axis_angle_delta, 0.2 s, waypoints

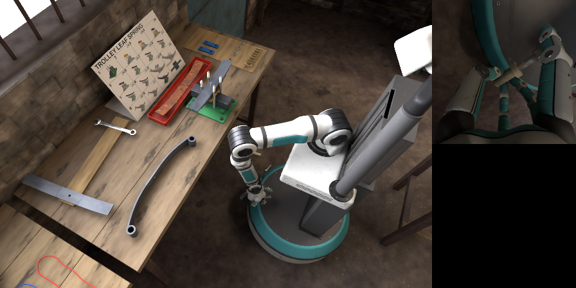R 236 133 340, -16 -12 -98, -61 79 1, 18, tips 0 -15 147, 89 -29 145, 10 14 146, -10 14 146, -89 -29 145. Base. Camera 151 793 1923, 25 -47 -85, -88 -47 0

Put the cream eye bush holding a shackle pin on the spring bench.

position: 1.1 0.9 2.3; rotation: -0.65 0.76 0.00 4.8; gripper: 0.3; thumb: 0.0 1.7 -1.0; index: 0.0 0.0 0.0; middle: -0.3 -1.4 -0.7; ring: 0.3 -1.4 -0.7; little: -0.1 -0.1 0.0
base: 0.0 0.0 0.0
